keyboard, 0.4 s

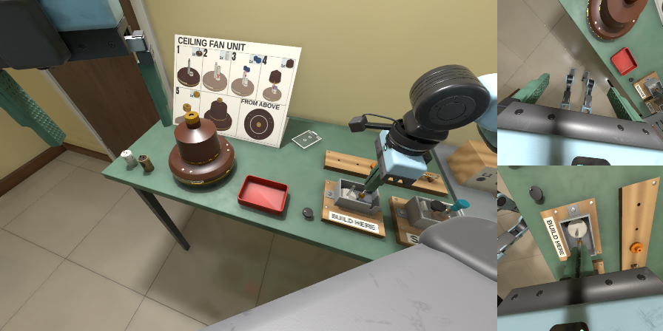R 278 342 245, 1 100 0, 32 0 95, 4. L -162 131 181, 0 100 0, 95 0 30, 110. Base. Camera 440, 0 75 66, 100 0 0

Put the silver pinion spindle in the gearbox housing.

R> f4 x4
